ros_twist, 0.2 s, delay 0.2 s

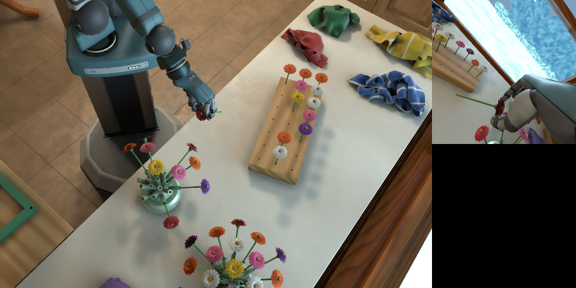R 425 289 266, 12 1 -99, 74 67 10, 23, tips 15 19 124, 15 72 125, 7 44 67. Base. Camera 1047 192 1177, -49 11 -87, 18 98 3

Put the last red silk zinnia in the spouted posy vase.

twist: {linear: {x: 0.098, y: -0.253, z: 0.000}, angular: {x: 0.23, y: 0.52, z: -1.23}}
gripper: {position: 0.009}
thumb: {thumb_x: 0.000, thumb_y: 0.000, thumb_z: 0.000}
index: {index_x: 0.000, index_y: 0.000, index_z: 0.000}
middle: {middle_x: 0.000, middle_y: 0.000, middle_z: 0.000}
cmd_vel: {linear: {x: 0.000, y: 0.000}, angular: {z: 0.00}}
